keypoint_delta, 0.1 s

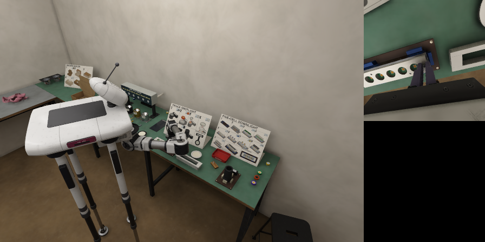R -79 1185 1333, 0 100 -1, 76 0 -65, 8. Base. Camera 1247, 0 57 82, 100 0 0

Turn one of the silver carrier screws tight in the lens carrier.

R500500500514500500487500499 B500500500
